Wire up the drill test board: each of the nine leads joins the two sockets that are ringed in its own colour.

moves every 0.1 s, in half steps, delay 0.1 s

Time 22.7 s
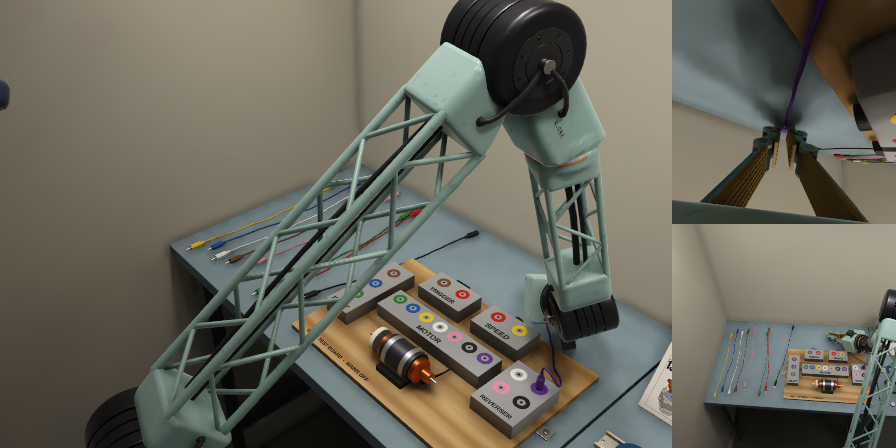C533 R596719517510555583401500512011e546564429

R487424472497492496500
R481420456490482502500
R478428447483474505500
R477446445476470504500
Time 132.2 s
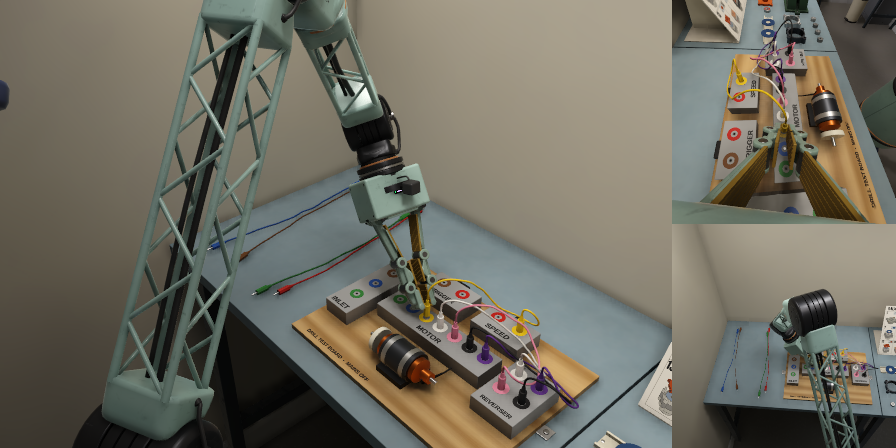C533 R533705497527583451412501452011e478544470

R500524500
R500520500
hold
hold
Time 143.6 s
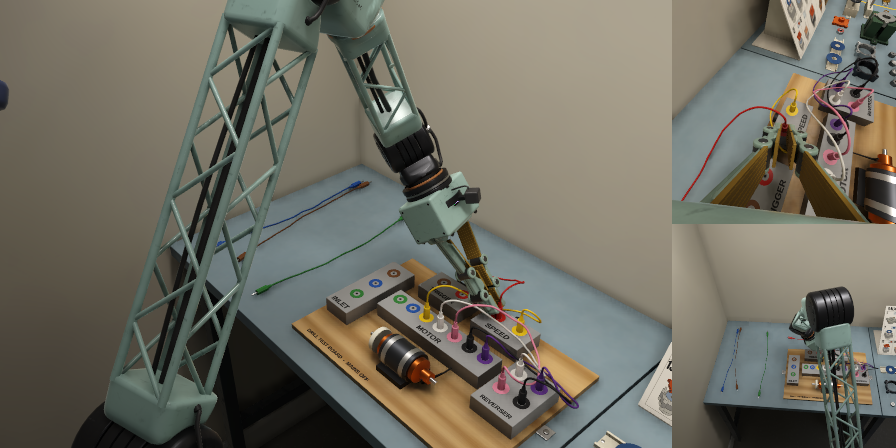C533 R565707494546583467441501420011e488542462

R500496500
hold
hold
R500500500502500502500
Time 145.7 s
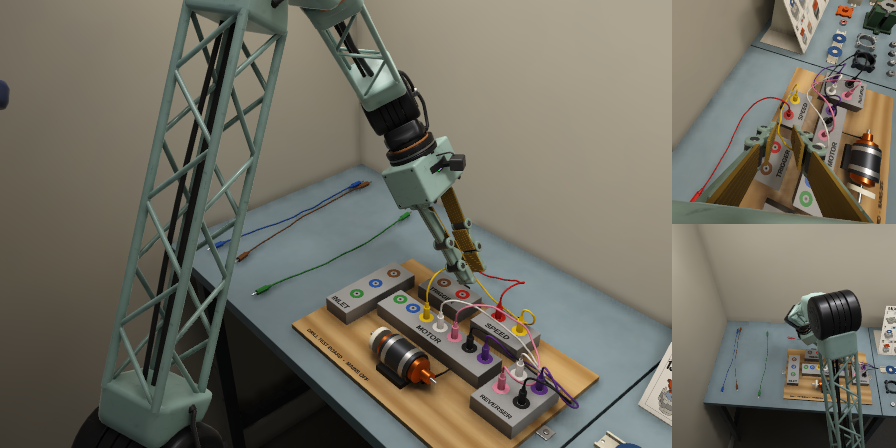C533 R554690504540589478440507420030e477532451

R513454555539522540500
R525472559541520540500
R531488556543520540500
R535502555545518540500
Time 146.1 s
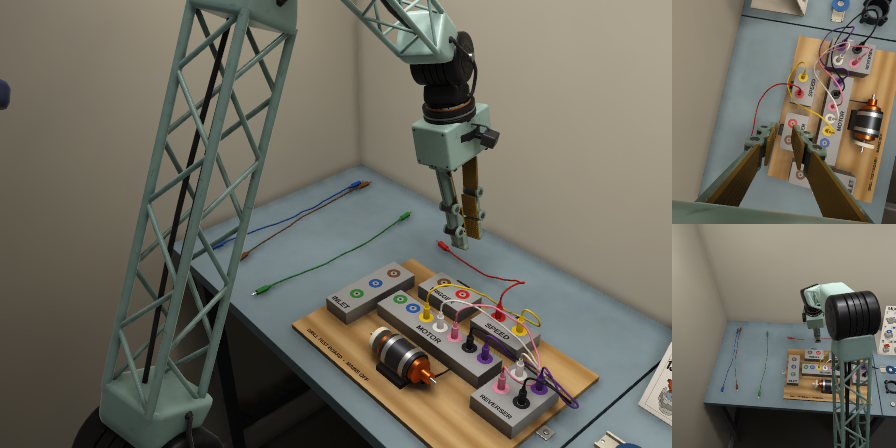C533 R556680515514599498427508433030e483530441

R533514558546516537500
R529524558546516535500
R523534557546518533500
R521544557545518531500
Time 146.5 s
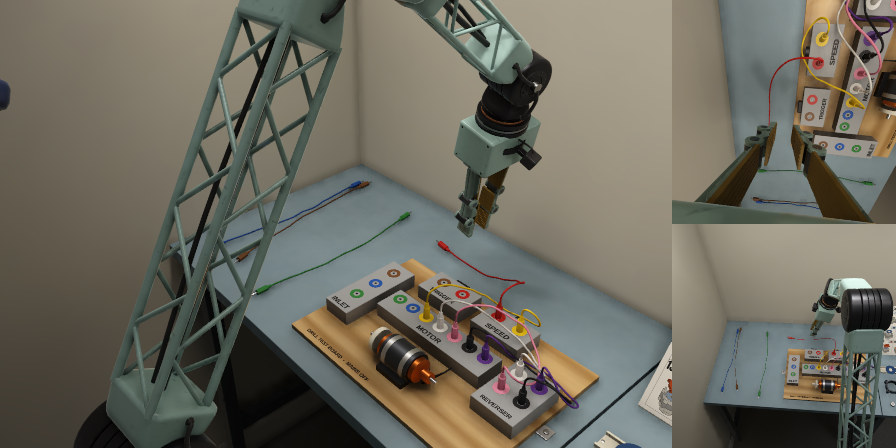C533 R562683527489596526417506445030e499535439

R515556558543518528500
R510562553536518525500
R506560538527514518500
R505548519516510512500
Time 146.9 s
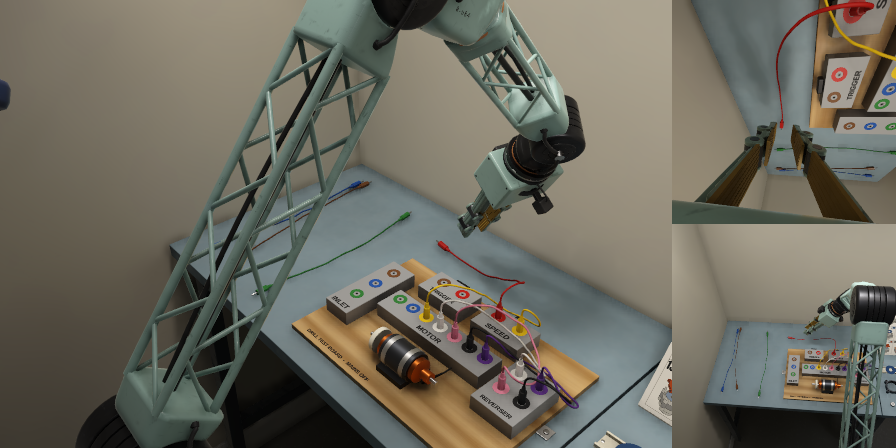C533 R564693539476582552410501456030e515545442

R501526508509506505500
hold
hold
R502500498
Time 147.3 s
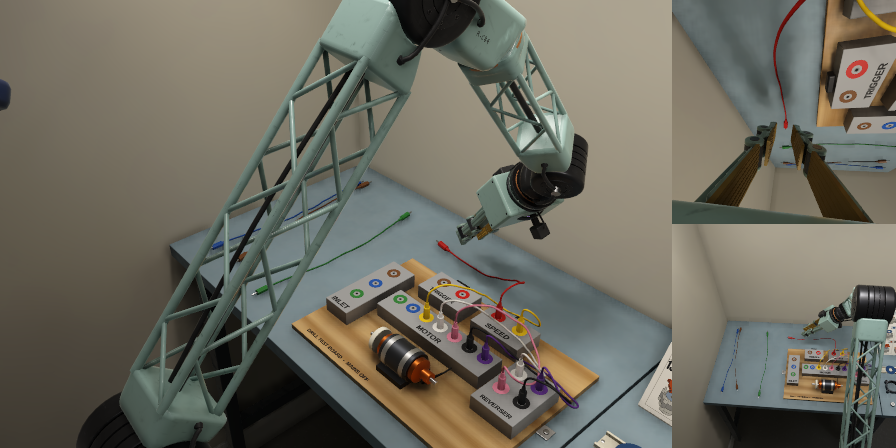C533 R565700542474577559408500460030e521549444

hold
hold
R491512520507496503500
R480524540513492508500
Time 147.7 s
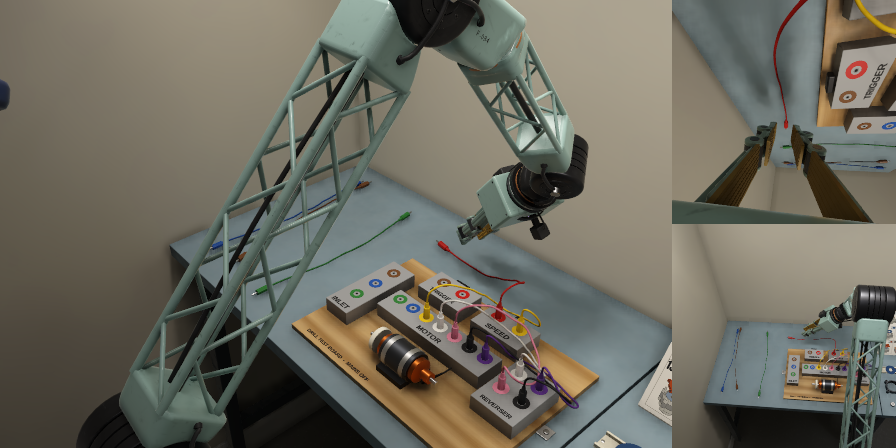C533 R565700541475577559408500460030e520549444

R471544557526490514500
R465554562537490516500
R471564559535494515500
R474564551524496510500
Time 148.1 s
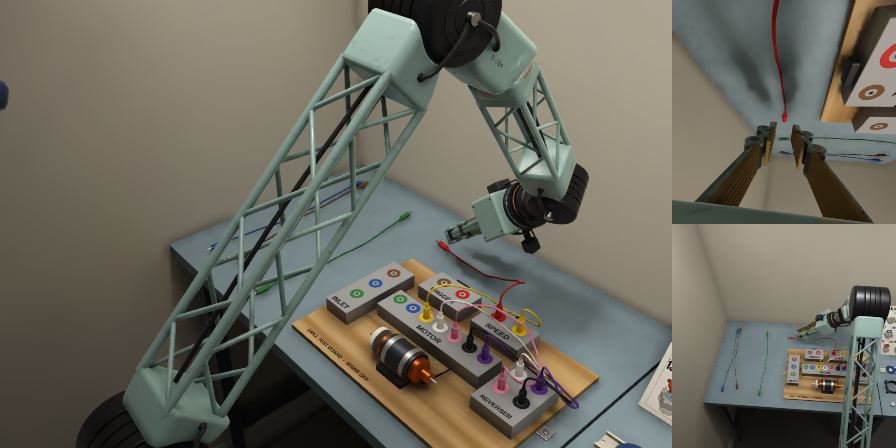C533 R559707551465564568411500454030e530560451

R483552533513498506500
R491540520507498505500
R497520507
R498506502500500500500
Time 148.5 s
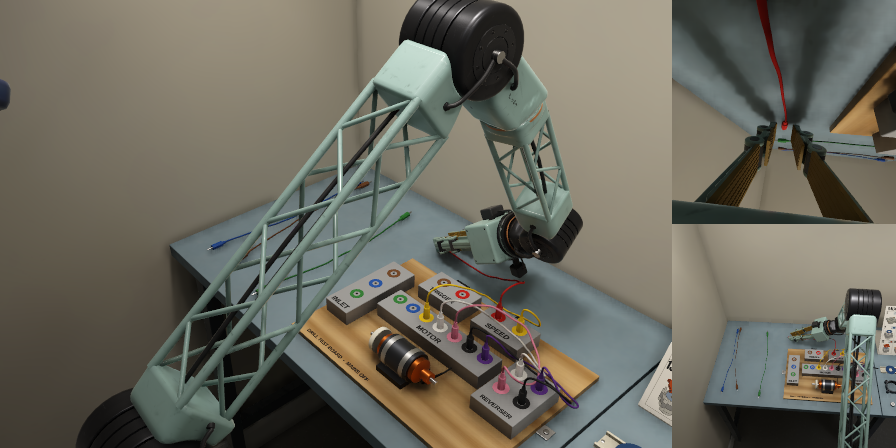C533 R556718559460555573412500452030e538573459

hold
hold
R500502500
hold
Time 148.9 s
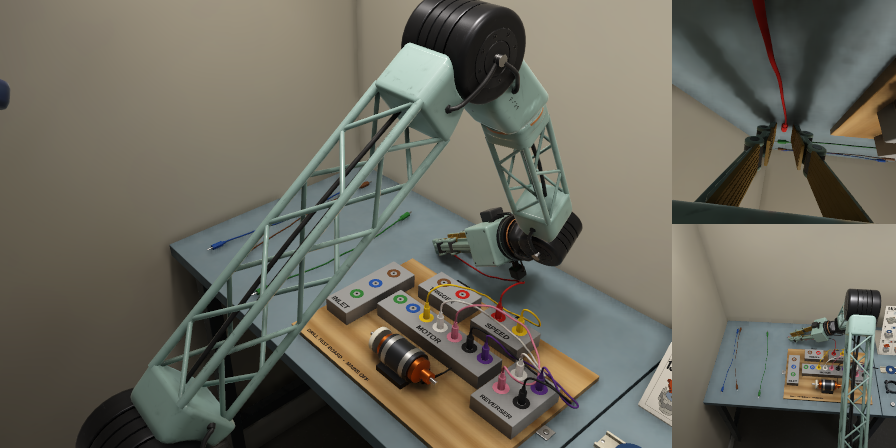C533 R555719559460555574412500452030e538573459

R500500500500500500470
R500500500
hold
hold
hold
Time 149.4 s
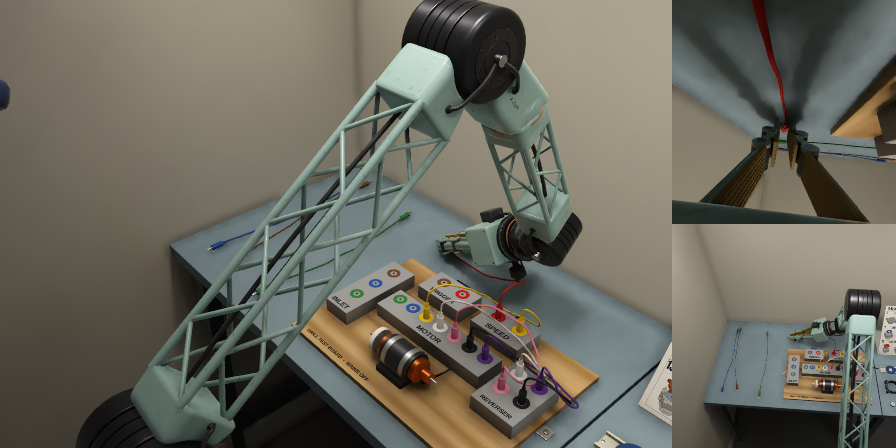C533 R555719559460555574412500452012e539573459

hold
hold
hold
R499474496502500498500
R500446490
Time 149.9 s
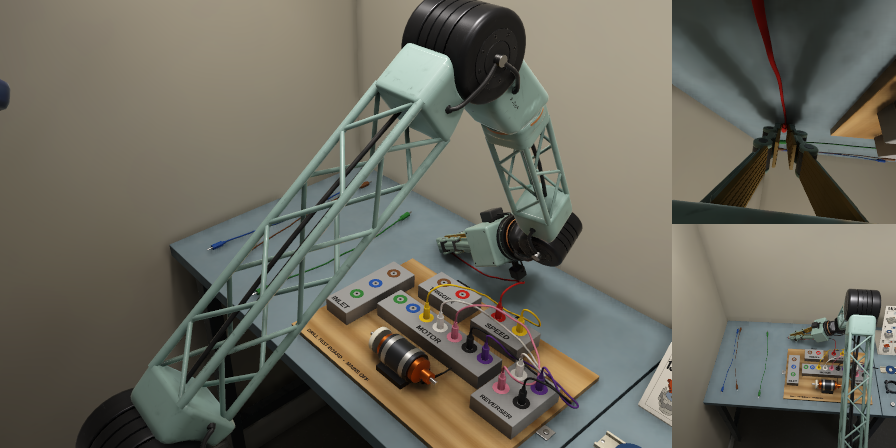C533 R555719559460554574412500452011e539573459

R506418471490494498500
R512410458477486497500
R512418448465482495500
R514436445454482493500
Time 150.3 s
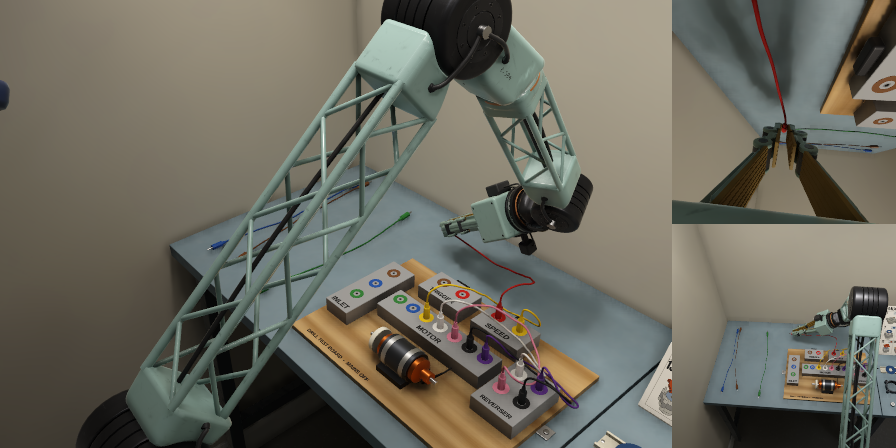C533 R557702553458562567415498448011e532562452

R510448450448484488500
R509450456445488482500
R502454461443492474500
R498456462442494467500
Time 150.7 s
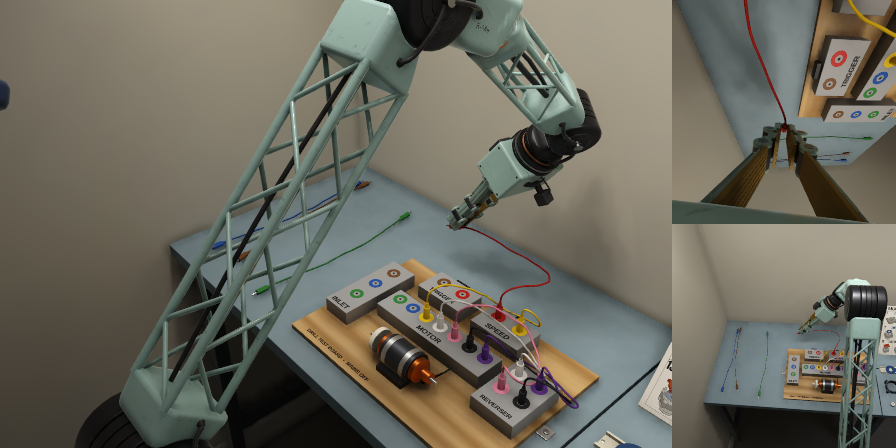C533 R558691543459584537419485443011e521552450

R494462460441498461500
R492464459443502456500
R489474457444504452500
R487480454445504448500
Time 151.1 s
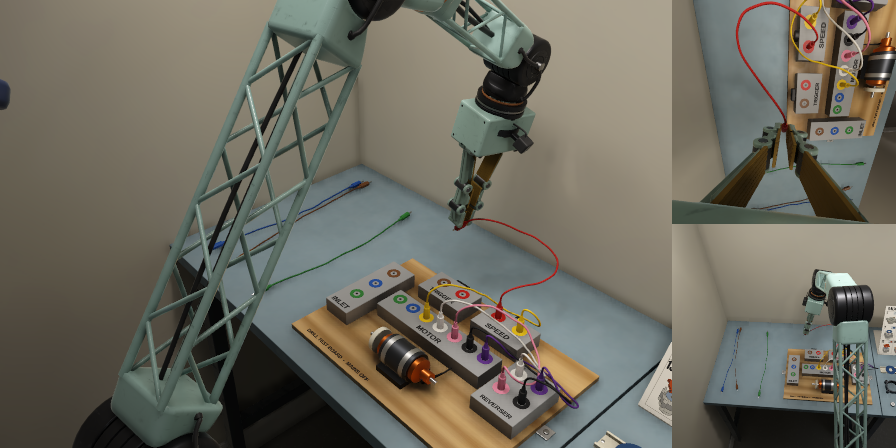C533 R557683534483599501415486449011e503545454

R483492446447504444500
R480504434448502441500
R483528430453498449500
R490562435461498468500
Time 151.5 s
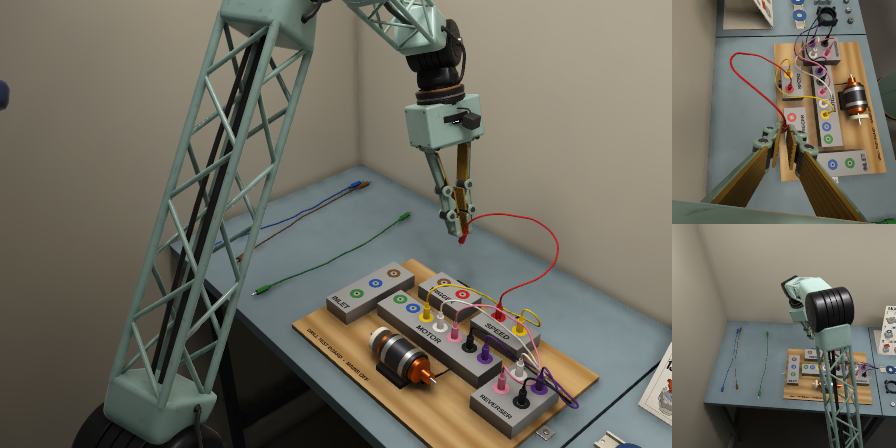C533 R553683521520593468411503454011e487541462

R498578452470500487500
R502574475479500497500
R499548494490500502500
R500522500
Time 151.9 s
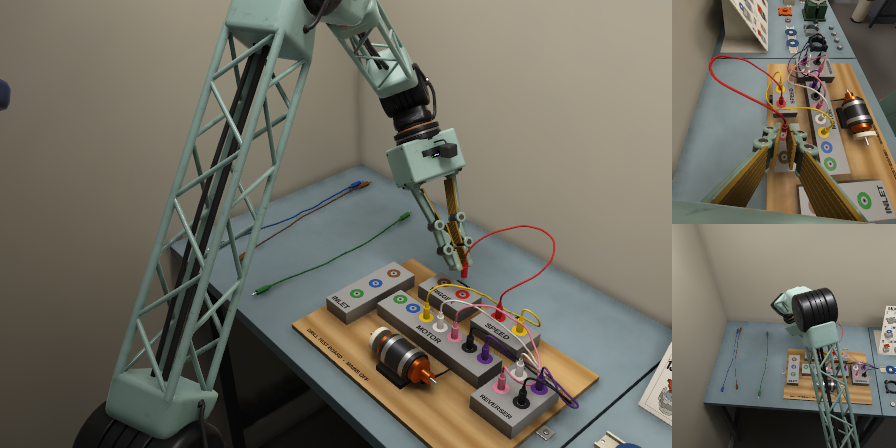C533 R552697513529582451412502452011e485549474

hold
hold
hold
hold
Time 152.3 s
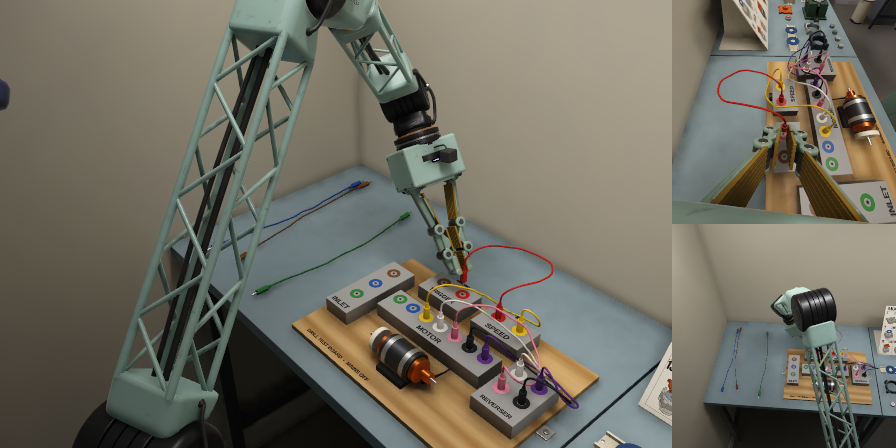C533 R552698513529583451412502452011e486550476

hold
hold
R500516500
R500530500
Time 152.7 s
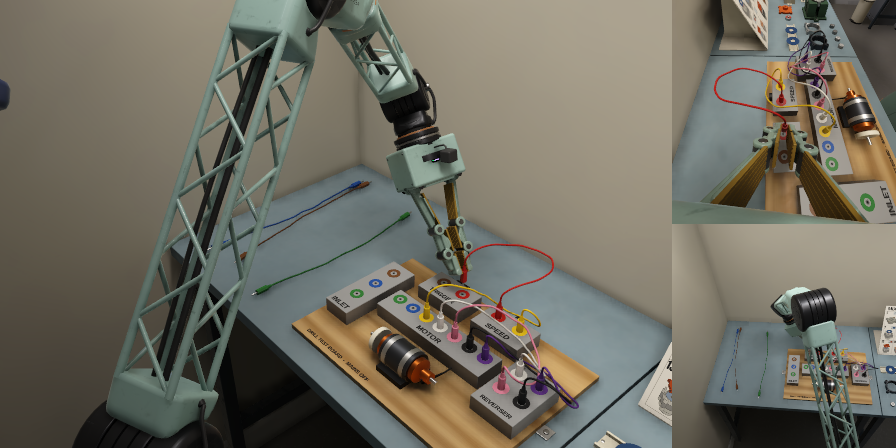C533 R552698513529583451412502452011e486550476

R500534500
R500526500
R500514500
hold
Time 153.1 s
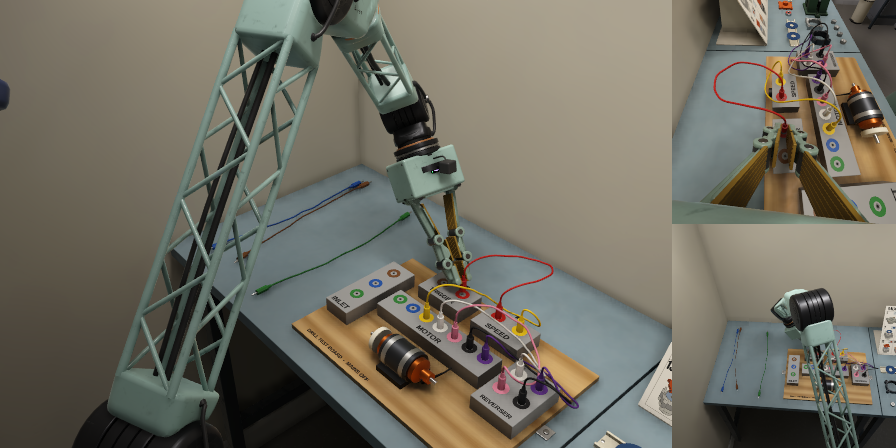C533 R552704513529582451412502452011e488553479

hold
R500512500
R500520500
R500524500
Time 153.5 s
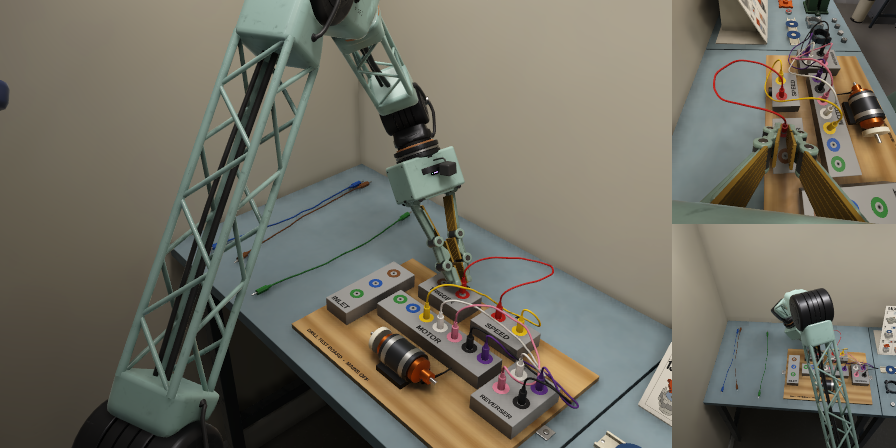C533 R552705513529582451412502452011e488554479

R500526500
R500522500
hold
hold
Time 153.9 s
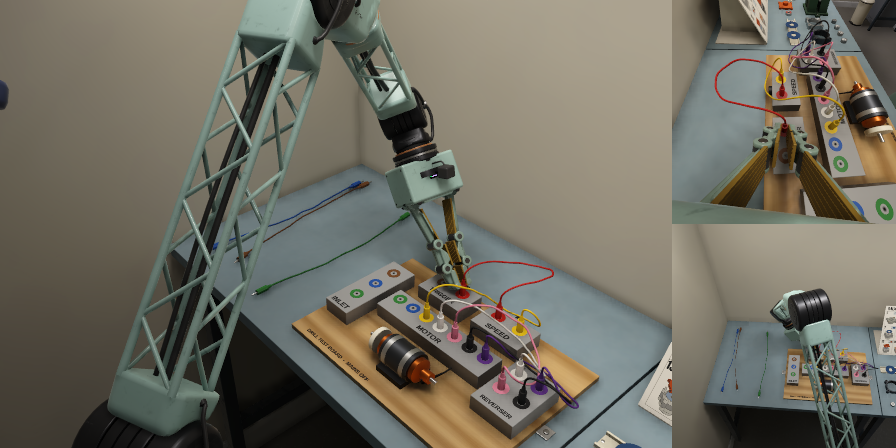C533 R552707513530581450412502452011e488555481

R500508500
R500498500
R500496500
hold
R498496500
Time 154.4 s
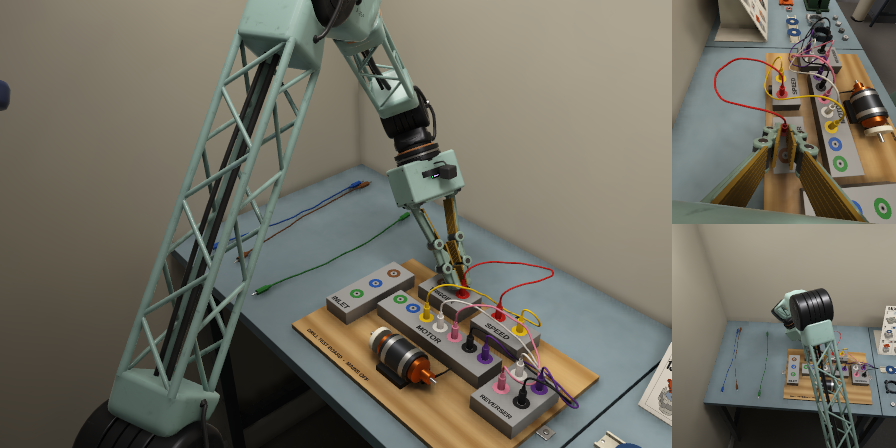C533 R552707513528583452412502452011e488554479

hold
R500500500
hold
hold
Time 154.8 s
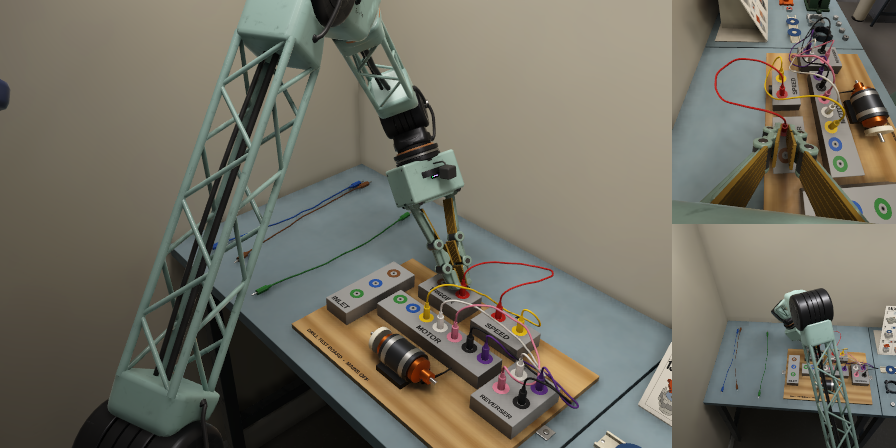C533 R552707513529583452412502452011e488554479

hold
R500500500500500500512
hold
hold
hold
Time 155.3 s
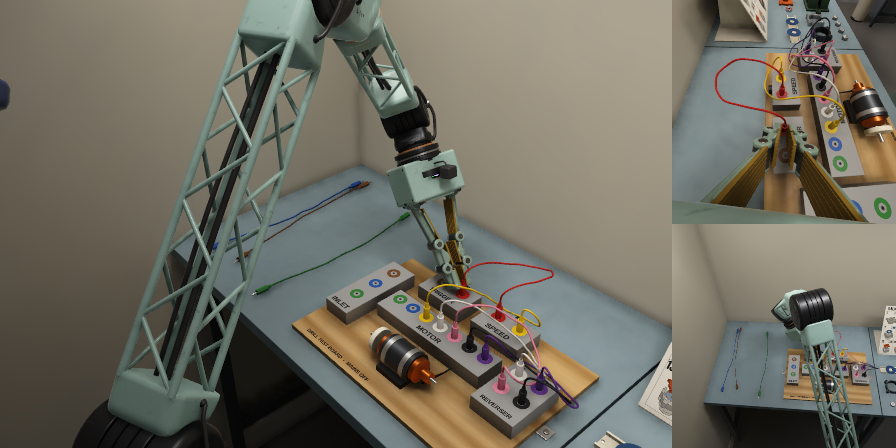C533 R552707513528583451412502452014e488554479

R498498500
R490486512502498498500
R478466530506494497500
R459444549510490496500
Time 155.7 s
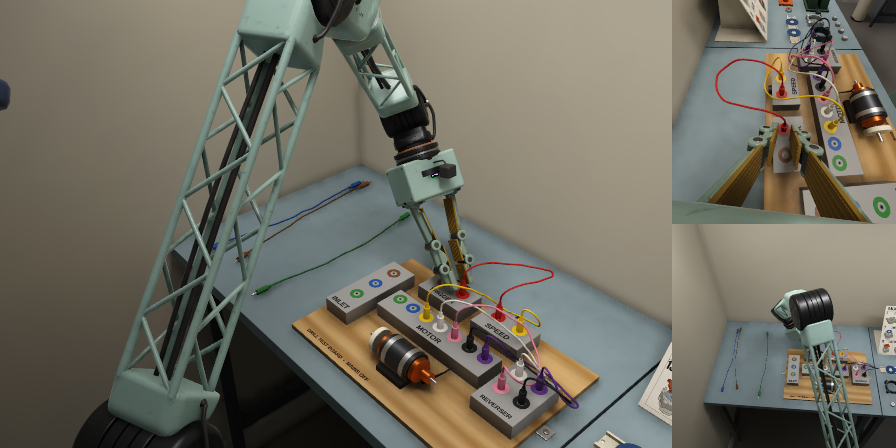C533 R552706514529583452412502452023e487554479

R443428562512488496500
R424422569509480503500
R412424570502470512500
R399436566494462525500
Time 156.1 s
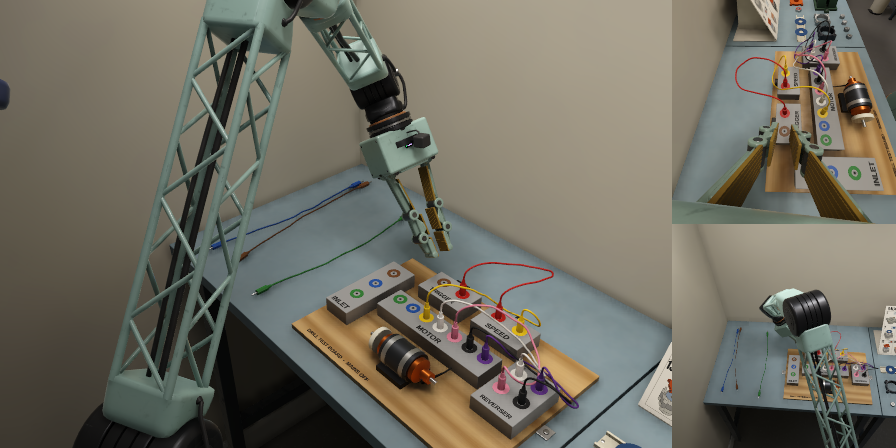C533 R540692526534585461418507443023e475546475

R389452564487456536500
R388470558484450543500
R391484554483448549500
R398496548482448551500
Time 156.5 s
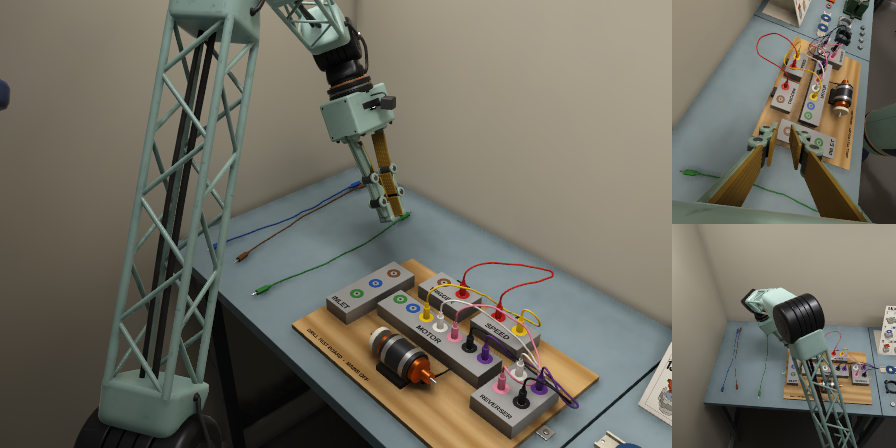C533 R518681540528589465441487421023e465542474

R404504547484450555500
R406510543487450557500
R409516543489448558500
R412522544493450558500
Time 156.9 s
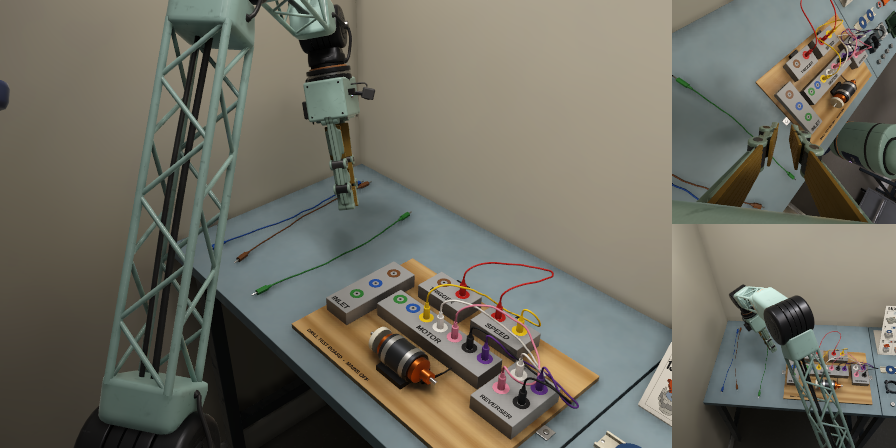C533 R497681549509592461483463409023e463547481

R416526544495450559500
R416530544497452561500
R412534548499452561500
R409542551503452560500
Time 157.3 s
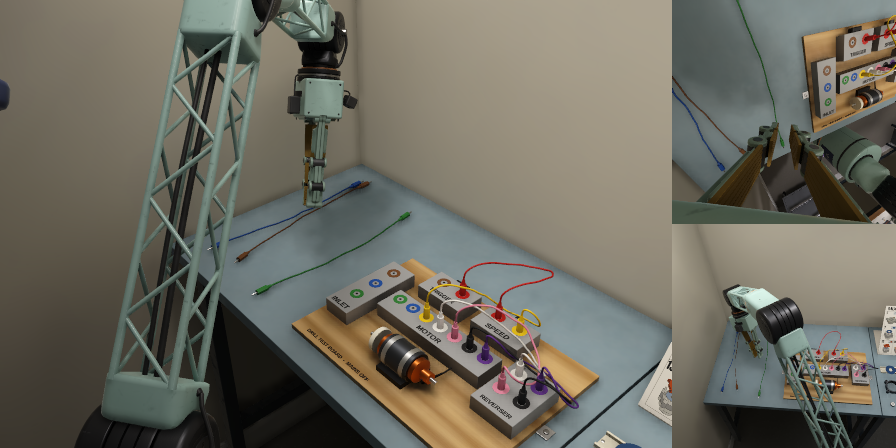C533 R479685559488589457533463413023e463557492

R403550554505452560500
R407558553507458556500
R417566551505466548500
R439562538503476534500
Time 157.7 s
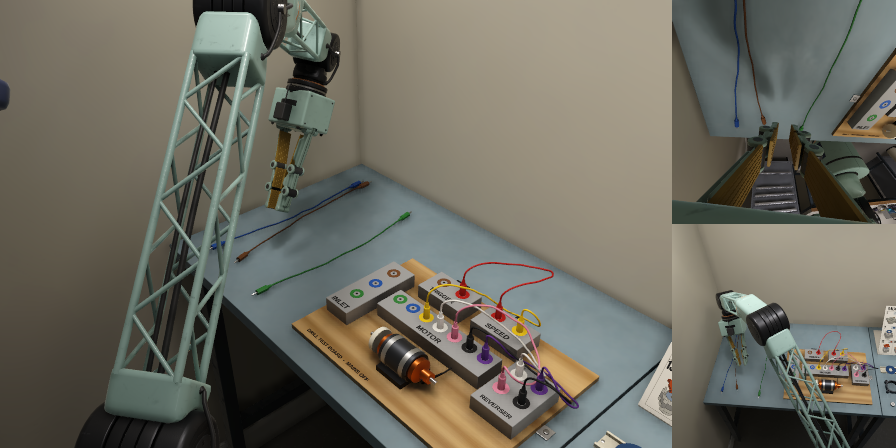C533 R459694570470582451572486432023e463573507

R463552522501488522500
R485530508500496512500
hold
R500504500503502504500
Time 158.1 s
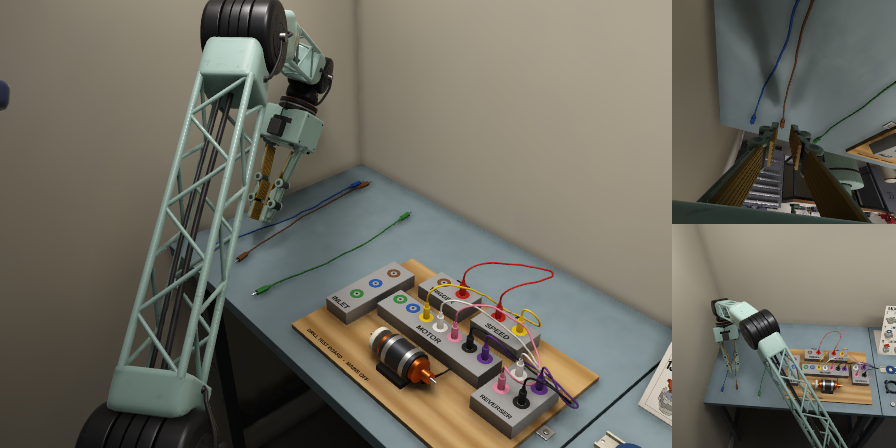C533 R450704575464577447581498442023e461585517

R502502500502502502500
R502502500
hold
R500500498
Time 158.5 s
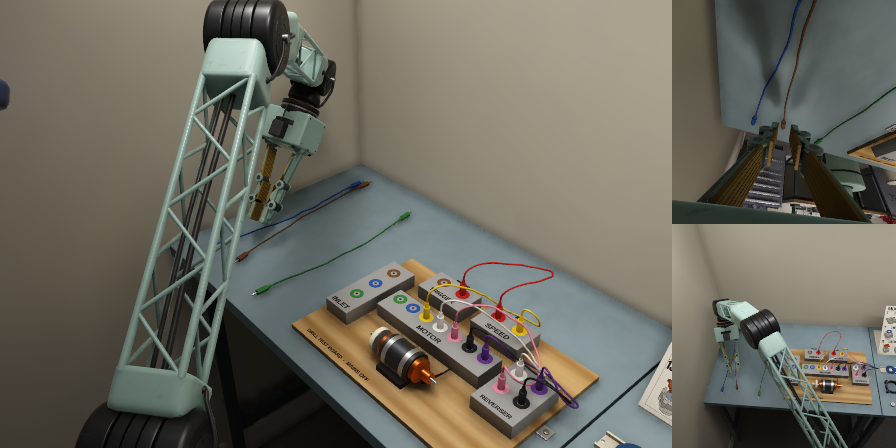C533 R450705575462577448581500441023e462585516

R488510486493500505500
R472522466482498513500
R464544453471498521500
R464560449466500526500
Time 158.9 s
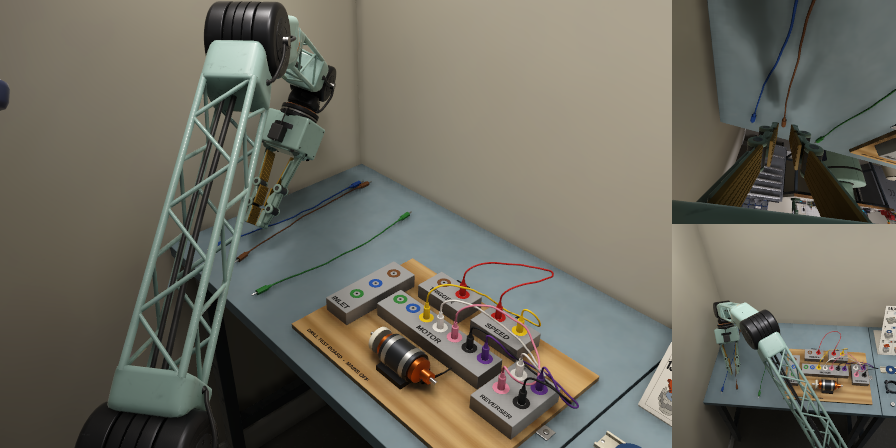C533 R447707572459572444581500441023e462588518

R472562462473500520500
R484548478483500511500
R494524491492500503500
R499512496
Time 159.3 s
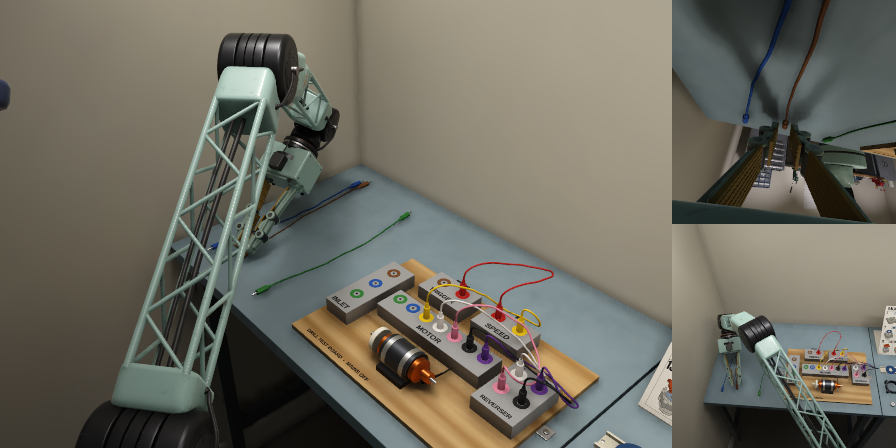C533 R441718564452556432581500442023e464603526

R500502498
hold
R500500500500500500476
R500500500
